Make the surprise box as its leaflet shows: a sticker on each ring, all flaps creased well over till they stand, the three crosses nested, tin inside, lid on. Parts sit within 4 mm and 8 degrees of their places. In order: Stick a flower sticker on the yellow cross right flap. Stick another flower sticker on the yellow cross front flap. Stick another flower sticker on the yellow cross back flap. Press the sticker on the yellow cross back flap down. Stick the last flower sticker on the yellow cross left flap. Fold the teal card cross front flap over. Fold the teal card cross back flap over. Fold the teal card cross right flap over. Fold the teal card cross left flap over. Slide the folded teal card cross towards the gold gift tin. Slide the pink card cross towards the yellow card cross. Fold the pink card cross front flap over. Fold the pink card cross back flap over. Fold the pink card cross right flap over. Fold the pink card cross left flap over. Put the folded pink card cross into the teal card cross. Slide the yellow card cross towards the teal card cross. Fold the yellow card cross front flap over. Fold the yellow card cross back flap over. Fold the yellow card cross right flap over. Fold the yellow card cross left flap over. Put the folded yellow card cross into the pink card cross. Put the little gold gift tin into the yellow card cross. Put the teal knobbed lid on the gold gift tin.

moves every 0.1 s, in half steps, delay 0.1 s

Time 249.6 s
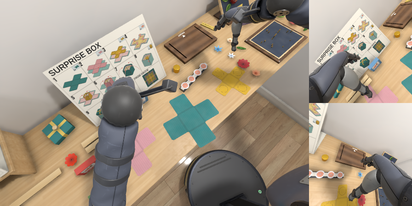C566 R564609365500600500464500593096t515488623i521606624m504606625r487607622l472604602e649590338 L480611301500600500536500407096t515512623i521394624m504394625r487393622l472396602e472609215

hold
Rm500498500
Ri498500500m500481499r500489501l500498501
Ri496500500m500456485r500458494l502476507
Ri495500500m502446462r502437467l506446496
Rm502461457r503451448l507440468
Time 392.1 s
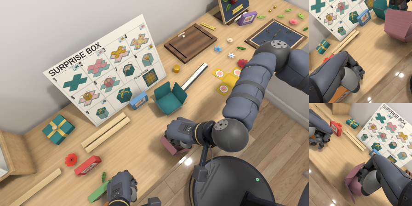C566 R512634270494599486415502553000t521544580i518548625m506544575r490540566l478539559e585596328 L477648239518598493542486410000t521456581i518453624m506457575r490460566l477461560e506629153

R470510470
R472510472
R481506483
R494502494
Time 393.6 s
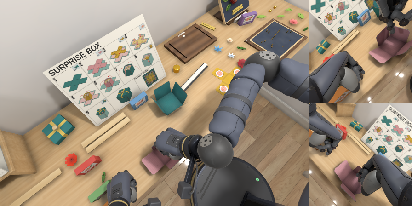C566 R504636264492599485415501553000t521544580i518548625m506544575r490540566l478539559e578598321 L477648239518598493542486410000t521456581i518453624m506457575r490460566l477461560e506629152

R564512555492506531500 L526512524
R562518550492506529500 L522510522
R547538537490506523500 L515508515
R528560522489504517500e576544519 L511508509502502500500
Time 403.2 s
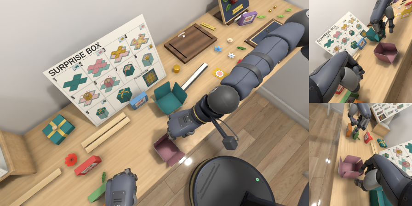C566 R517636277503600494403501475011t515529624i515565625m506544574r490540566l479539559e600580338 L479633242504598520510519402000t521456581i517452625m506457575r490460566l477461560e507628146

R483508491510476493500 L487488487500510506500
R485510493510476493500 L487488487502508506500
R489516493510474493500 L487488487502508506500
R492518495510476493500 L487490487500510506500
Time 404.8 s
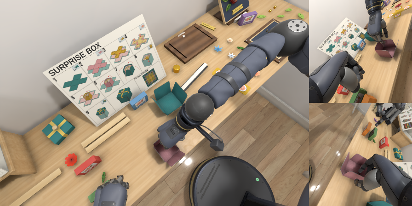C566 R512645274511599508416514447011t515528625i515565625m506544574r490540566l479539560e589583332 L474629237500598521498521402000t521456581i517452625m506457575r490460566l477461560e506625145

R500514500
hold
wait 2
Rt500506500i500496500
hold
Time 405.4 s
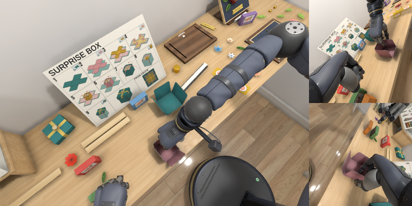C566 R512648274511599508416514448011t515528625i515565625m506544574r490540566l479539560e589584332 L474629237500598521498521402000t521456581i517452625m506457575r490460566l477461560e506625145

Rt500506500i500496500
Rt500505500i500496500
Rt500505500i501496500
Rt500505500i501495500
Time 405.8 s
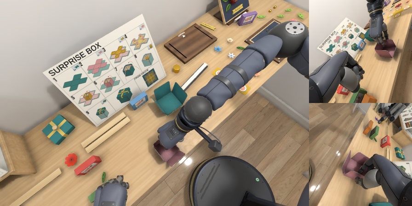C566 R512648274511599508416514448002t515535625i516560625m506544574r490540566l479539560e589584332 L474629237500598521498521402000t521456581i517452625m506457575r490460566l477461560e506625145

Rt500505500i501495500
Rt500505500i500496500
Ri500495500
Rt500504499i500497499
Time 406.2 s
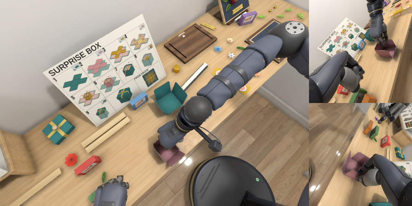C566 R512648274511599508416514448000t515540625i516555626m506543574r490540566l479539560e589584332 L474629237500598521498521402000t521456581i517452625m506457575r490460566l477461560e506625145

Rt501509496i502492496m500500498r500500498l500500498
Rt501514494i502487494m500500497r500500497
Rt501515494i502487494m500500497r500500497l501500497
Ri503486494m500500497r500500497
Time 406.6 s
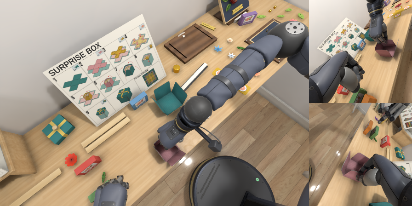C566 R512648274511599508416514448000t515542624i516554625m506544572r490540564l478539558e589584332 L474629237500598521498521402000t521456581i517452625m506457575r490460566l477461560e506625145

Rt502514495m500500497r500500497l501501498
Rm500500497r500500497l501500498
Ri501486494m500500497r500500497l500500498
hold
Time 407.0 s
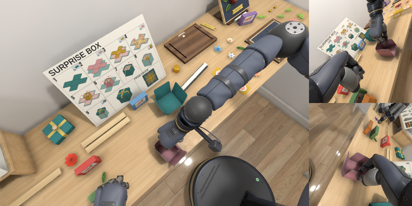C566 R512648274511599508416514448000t515543624i518554625m506544569r490540561l479540555e589584332 L474629237500598521498521402000t521456581i517452625m506457575r490460566l477461560e506625145

Rm500500497r500501497l500500498
hold
R504484502498500504500m500500497l500501498 L500500506
R506458506491500511500 L503498520500496500500
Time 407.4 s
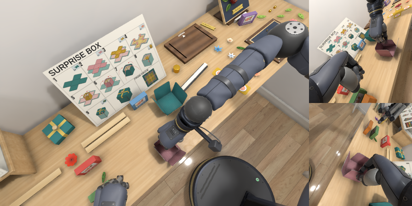C566 R512648274511599508416514448000t515543624i516554625m506544565r490540557l479540553e589584332 L474629237500598521498521402000t521456581i517452625m506457575r490460566l477461560e506625145

R511446511483498519500m500501498r499501499 L506496530
R515454515480498526500 L508496531500496500500
R517464517476498528500r500502499l500501499 L508498529500494500500
R517468515476498528500 L506498530500494500500
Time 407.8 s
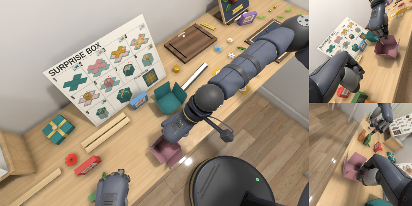C566 R514638276495600496416493446000t515543624i516554625m506545563r490541556l478541552e603585340 L475628244500598520501520402000t521455581i517452625m506457575r490460566l477461560e504626150

R517468515476498528500 L506496530500496500500
R517468515474496528500 L506498530500496500500
R514460523482498521500 L506498530500494502500
R509444535491502509500e537486509 L506498530500494500500
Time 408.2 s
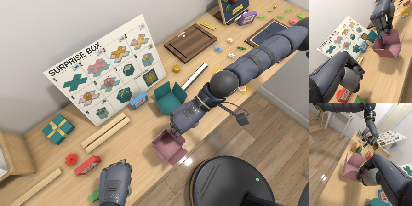C566 R517631279477595479421469448000t515543624i516554625m506545563r490543556l478542551e615590344 L476628249499598520504520402000t521456581i517452625m506457575r490460566l477461560e503626154

R506450554e531480508 L506496530502496500500
R506478580500504500500 L504498528500496500500
R509500598500508500500 L506498530500494500500
R510506606500508500500 L506496532500494500500
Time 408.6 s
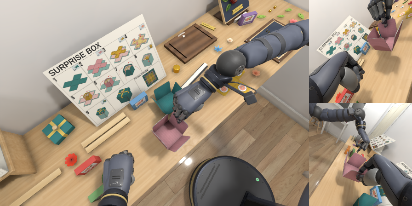C566 R518622291472593476421463451000t515543624i516554625m506545563r490543556l478542551e624588346 L478628256499598520508520402000t521456581i517452625m506457575r490460566l477461560e502627160

R510506604500508500500 L506496532500494500500
R509506602500508498500 L506498530
R509506602500506498500e520504501 L506498528500496502500
R509506602500506500500e516500501 L506498528500494500500
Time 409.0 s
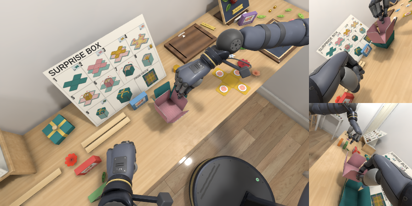C566 R520623314471593477418463456000t515543624i516554625m506545563r490543556l478542551e632592346 L479627263498598520512520403000t521456581i517452625m506457575r490460566l477461560e501627166

R508504578502506500500 L506496524
R505502536
R500500506
hold
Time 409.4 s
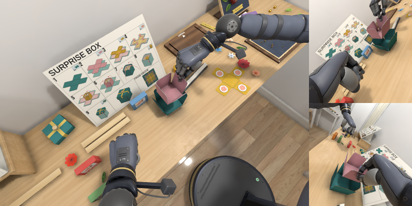C566 R522624330470593479416464459000t515543624i516554625m506545563r490543556l478542551e634592346 L480626268497598520515520403000t521455581i517452625m506457575r490460566l477461560e501627170

hold
hold
hold
R502508496502504498500 L500500500
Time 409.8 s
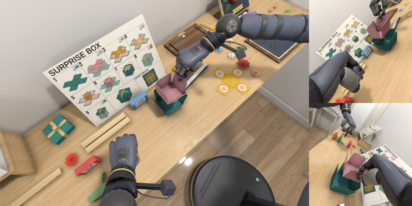C566 R522625330470593479416464459000t515543624i516554625m506545563r490543556l478542551e634592346 L480626267497598520515520403000t521455581i517452625m506457575r490460566l477461560e501627170

R504518494504506496500
R502526496
R500532498500502500500 L500500500
R500538500500502500500
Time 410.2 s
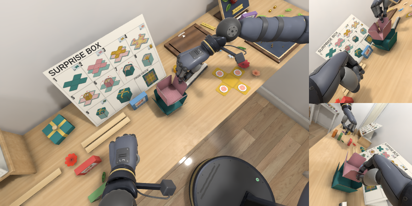C566 R522628330472594481415466460000t515543624i516554625m506545563r490543556l478542551e634592346 L480626267497598520515520403000t521455581i517452625m506457575r490460566l477461560e501627170

R500538498502500498500
R496534496506500494500
R492532495507500489500
R492528495509500487500
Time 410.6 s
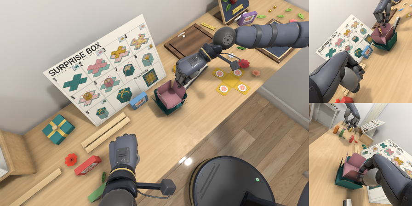C566 R522636329474595483414469460000t515543624i516554625m506545563r490543556l478542551e633595346 L480626267497598520514520403000t521456581i517452625m506457575r490460566l477461560e501627170

R492526495509500487500
R492524495507500487500
R494522494507500487500
R496520496507500491500e482488499
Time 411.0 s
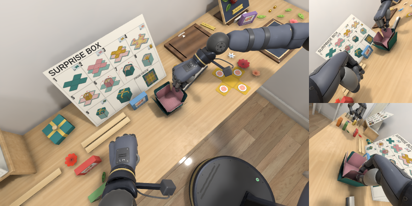C566 R520643328484598489411481459000t515543624i516554625m506545563r490543556l478542551e626594345 L480626267497598520515520403000t521455581i517452625m506457575r490460566l477461560e501627170

R496518496506500494500
R498514498
R500514500
R500510500
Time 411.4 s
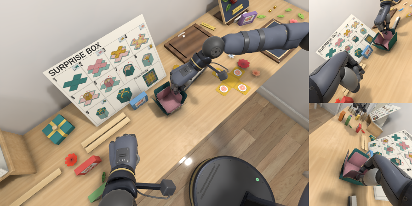C566 R520647328488599493410486458000t515543624i516554625m506545563r490543556l478542551e624593345 L480626267497598520515520403000t521456581i517452625m506457575r490460566l477461560e501627170

R500506500
hold
Rt503513495
hold
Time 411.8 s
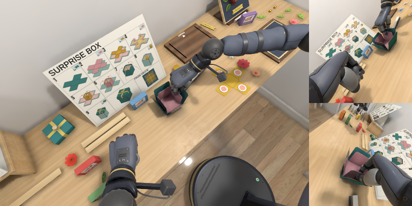C566 R520648328488599493410486458000t515543624i516554625m506545563r490543556l478542551e624594345 L480626267497598520515520403000t521456581i517452625m506457575r490460566l477461560e501627170

hold
Rt501507498i501492497
Rt499500500i500499500
Rt500499500i500501500
Rt500498500i500503500
Rt500496500i499504500
Rt500492500i499506500m500500502r500499502l500499501
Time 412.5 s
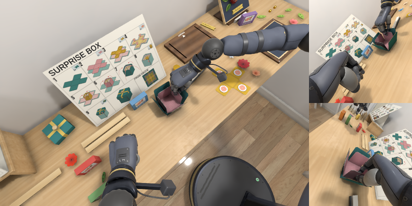C566 R520648328488599493410486458000t515541624i516556626m506545563r490543556l478542551e624594345 L480626267497598520515520403000t521456581i517452625m506457575r490460566l477461560e501627170

Ri499504500m500497504r500497503l501497503
Ri500502500m500500505r500498506l501498505
Rm500500504r500499504
Rm500502505r500500503l500500502
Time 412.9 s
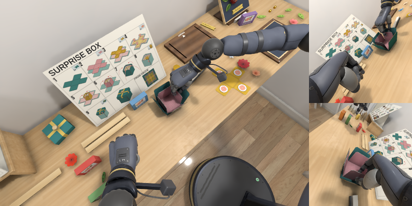C566 R520648328488599493410486458003t514533624i515561626m507543567r490540559l479539554e624594345 L480626267497598520515520403000t521456581i517452625m506457575r490460566l477461560e501627170

Rm500500506r500500502l500500502
Rm500499504r500500502
R498500498m500499503r500500502
Rr500500502l501500502
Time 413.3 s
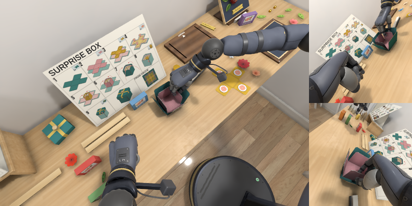C566 R520648328488599493410486458004t515533624i516561626m507544573r490540563l478539557e624594345 L480626267497598520514520403000t521456581i517452625m506457575r490460566l477461560e501627170

R498496500r500500502
R500488500l500500502
R500478500l500500501
R502468502
